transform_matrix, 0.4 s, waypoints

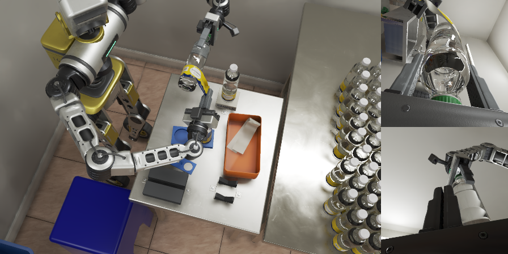R 496 -30 317, -11 99 12, -89 -5 -45, 1. L 422 81 378, 0 -100 -1, 0 -1 100, 58. Base. Camera 678 -643 1393, -16 40 -90, 93 37 0
right matrix: 0.435 -0.894 -0.109 0.496 0.152 -0.046 0.987 -0.030 -0.888 -0.446 0.116 0.317; gripper: 0.001
left matrix: 1.000 0.001 0.005 0.422 0.005 -0.007 -1.000 0.081 -0.001 1.000 -0.007 0.378; gripper: 0.058
base: 0.000 0.000 0.000

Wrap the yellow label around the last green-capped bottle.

right matrix: 0.196 -0.978 -0.076 0.475 0.141 -0.048 0.989 -0.031 -0.970 -0.205 0.129 0.311; gripper: 0.000
left matrix: 1.000 -0.003 0.003 0.422 0.003 0.013 -1.000 0.081 0.003 1.000 0.013 0.381; gripper: 0.048
